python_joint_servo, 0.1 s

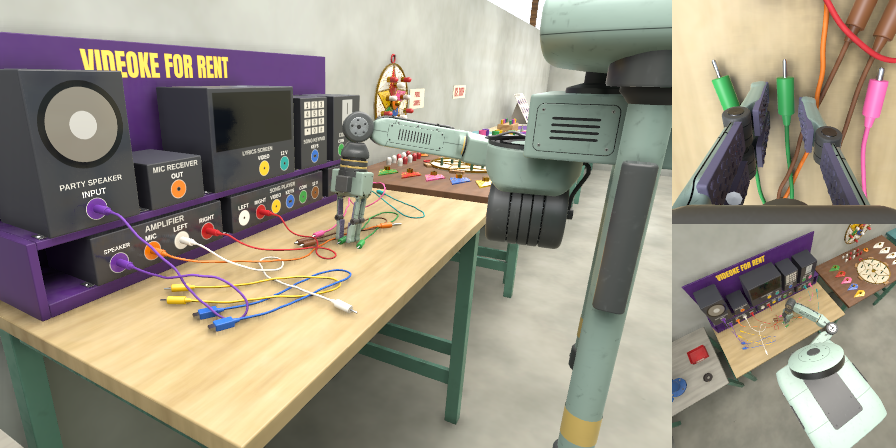R joints 82 92 -78 113 105 -94 -55, 630 -152 22, 1 16 -99, 100 -3 0, 24. Torso joints 559. Base. Camera 130 733 369, 49 -82 -31, -86 -52 1
arm.servo_j([1.433, 1.613, -1.370, 1.979, 1.827, -1.643, -0.960])
arm.gripper.move(0.024)
torso.move(0.559)
base.move(0.000, 0.000, 0.000)

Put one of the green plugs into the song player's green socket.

arm.servo_j([1.443, 1.610, -1.370, 1.969, 1.821, -1.648, -0.979])
